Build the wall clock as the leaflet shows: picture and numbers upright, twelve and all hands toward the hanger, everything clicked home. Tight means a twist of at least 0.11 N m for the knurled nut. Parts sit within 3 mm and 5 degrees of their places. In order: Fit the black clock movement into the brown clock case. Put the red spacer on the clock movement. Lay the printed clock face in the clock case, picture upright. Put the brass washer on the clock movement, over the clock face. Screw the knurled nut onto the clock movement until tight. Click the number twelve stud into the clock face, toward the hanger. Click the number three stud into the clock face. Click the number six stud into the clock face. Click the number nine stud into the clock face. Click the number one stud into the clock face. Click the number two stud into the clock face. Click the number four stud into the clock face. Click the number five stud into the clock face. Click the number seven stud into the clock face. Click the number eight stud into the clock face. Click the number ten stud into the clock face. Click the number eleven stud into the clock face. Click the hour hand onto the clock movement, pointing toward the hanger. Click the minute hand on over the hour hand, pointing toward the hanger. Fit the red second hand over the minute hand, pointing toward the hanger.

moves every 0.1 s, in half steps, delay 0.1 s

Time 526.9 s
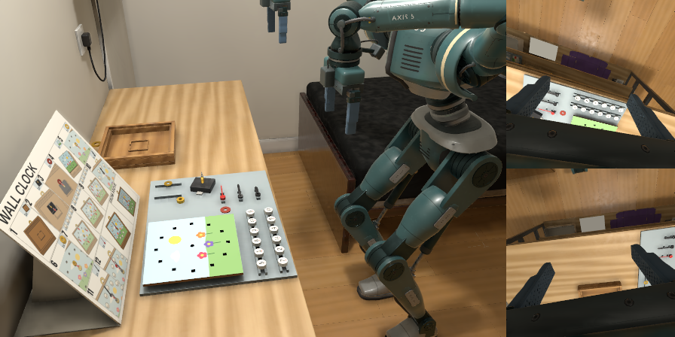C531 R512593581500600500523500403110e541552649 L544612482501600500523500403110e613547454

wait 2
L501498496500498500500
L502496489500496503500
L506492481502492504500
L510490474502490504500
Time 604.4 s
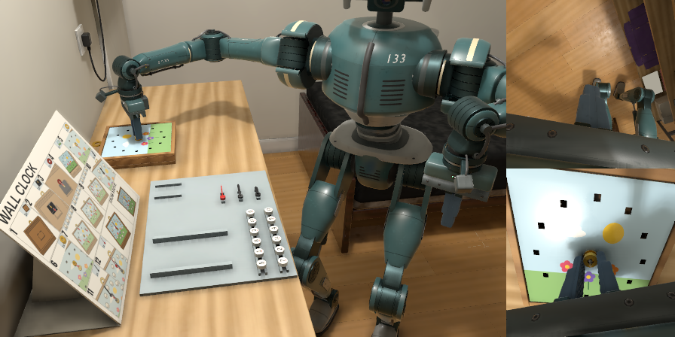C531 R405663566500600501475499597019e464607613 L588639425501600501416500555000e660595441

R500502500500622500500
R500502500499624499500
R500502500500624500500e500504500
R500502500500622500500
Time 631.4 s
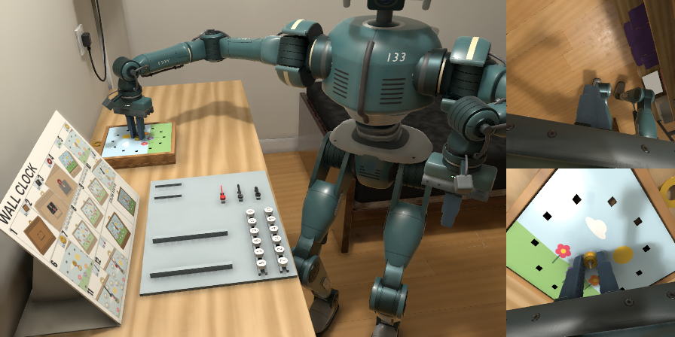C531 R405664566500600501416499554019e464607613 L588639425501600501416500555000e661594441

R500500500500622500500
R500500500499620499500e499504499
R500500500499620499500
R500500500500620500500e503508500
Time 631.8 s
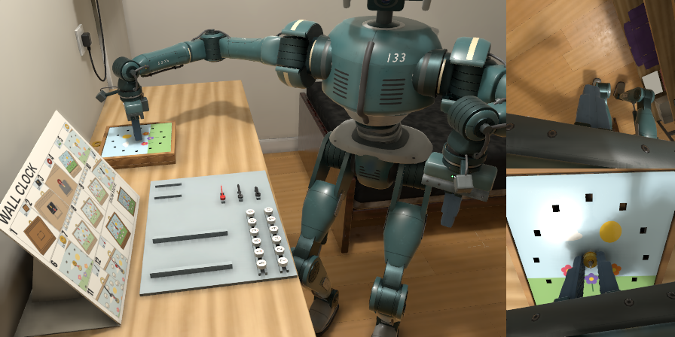C531 R405664566500600501476499597019e464607613 L588639425501600501416500555000e660594441

R500500500500622500500
R500500500500622500500
R500500500500622500500
R500500500500622500500e501506501
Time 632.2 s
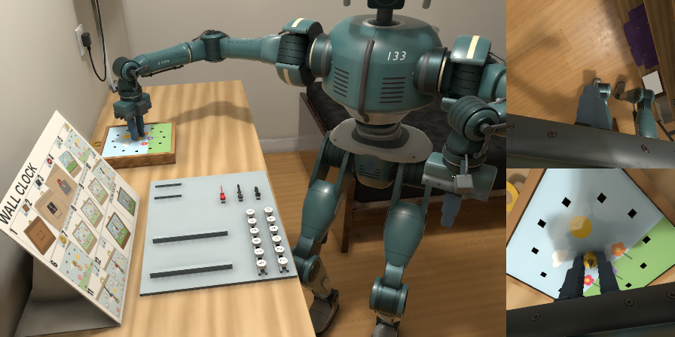C531 R405664566500600501567499574020e464607612 L588639425501600501416500555000e661594441

R500500500500622500500
R500500500500594500500
R500500500500550500500
hold
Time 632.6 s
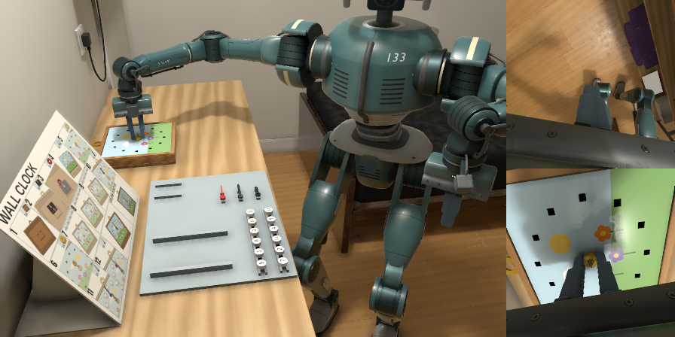C531 R405664566500600501598500519018e464608612 L588639425501600501416500555000e660594441

hold
hold
R500500500500528500500
R500500500500550500500e499504499
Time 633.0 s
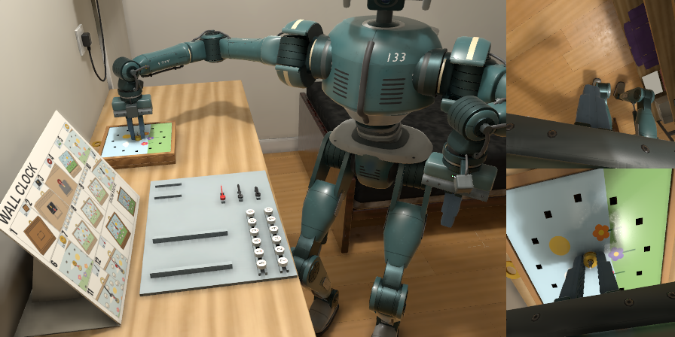C531 R405664566500600501599500511019e464608612 L588639425501600501416500555000e660594441

R500500500500540500500
R500500500500518500500
hold
hold
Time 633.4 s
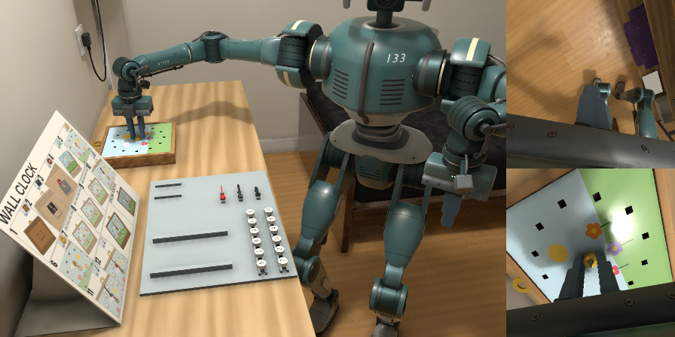C531 R405664566500600501600500493019e464608612 L588639425501600501416500555000e660595441

R500500500499526501500
R500500500499550501500
R500500500500540500500
hold
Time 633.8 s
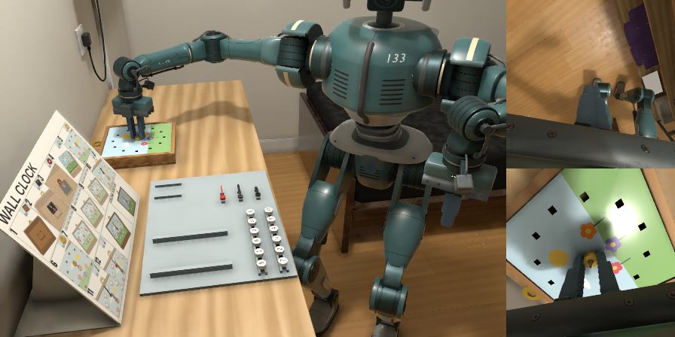C531 R405664566499600501596501472019e464608613 L588639425501600501416500555000e660595441

hold
hold
R500500500499526499500e503508500
R500500500499550499500
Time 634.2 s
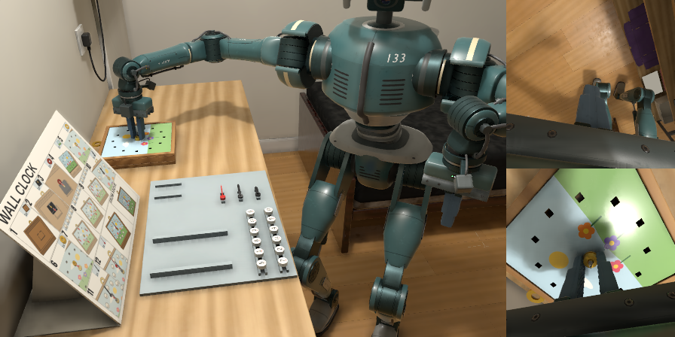C531 R405664566500600501593501463018e464608613 L588639425501600501416500555000e660594441

R500500500500540500500
R500500500
R500500500500504500500
hold
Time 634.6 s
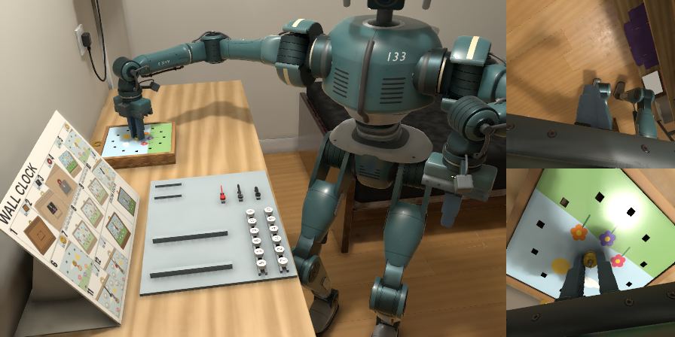C531 R405664566500600501585501448018e464609612 L588639425501600501416500555000e661594441

R500500500500502500513
hold
hold
hold
hold
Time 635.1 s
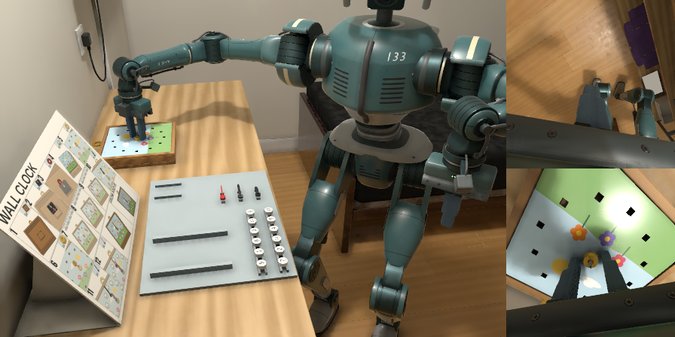C531 R405664566500600501585501447031e464609612 L588639425501600501416500555000e661594441

hold
R500482500500486500500
R503464497500472500500
R519450482500466500500
R537446466500464500500
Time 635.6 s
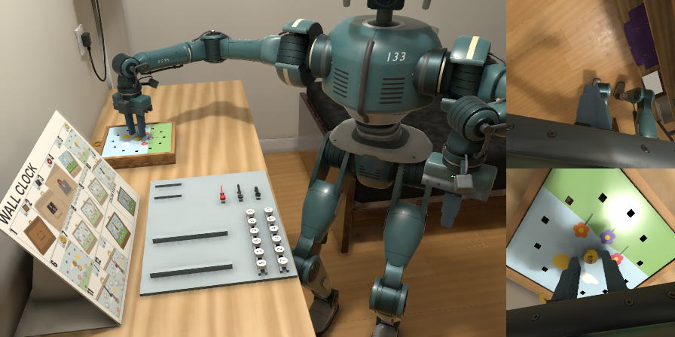C531 R406659566500600501591501458031e464608613 L588639425501600501416500555000e661594441

R556458449500448500500
R569476438500430500500e500504500
R574490433501422501500e497502497
R576494431501420501500e491498489
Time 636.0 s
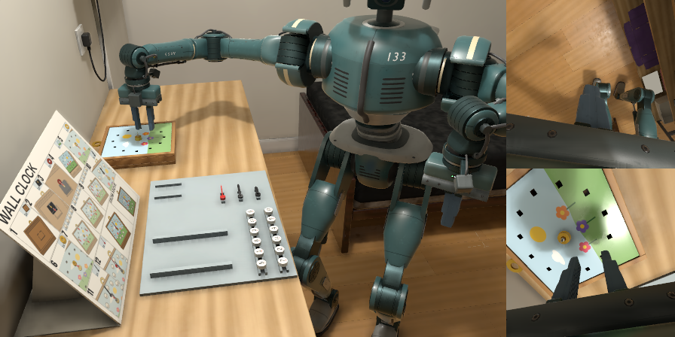C531 R418652555499600500600501499031e464608612 L588639425501600501416500555000e660594441

R577498430500420500500e488492486
R577500430500420497500e482488478
R576500431501420499500
R576500431500420500500
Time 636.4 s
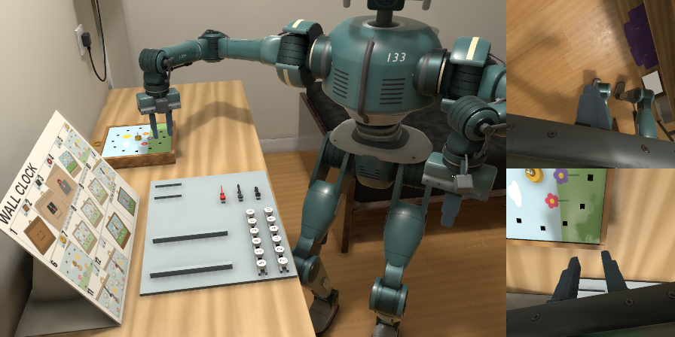C531 R434651540499600501584501555031e460606608 L588639425501600501416500555000e660594441

R577500432500420500500
R576500431501420499500
R576500431501420499500
R576500431500420500500
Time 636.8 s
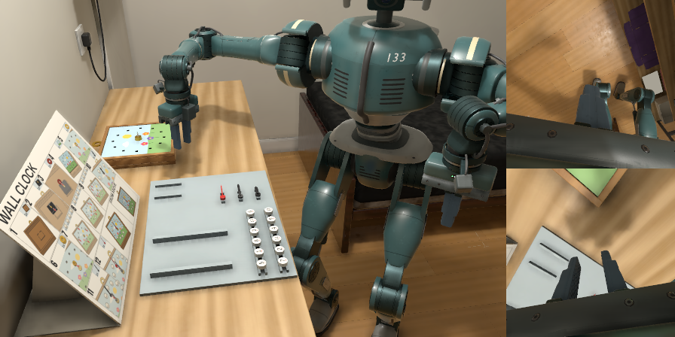C531 R450651525499600501539500592031e454600598 L588639425501600501416500555000e660594441

R576500431499420499500
R576500431499420499500e476464417
R576500431501420499500e477458413
R576498431500420500500
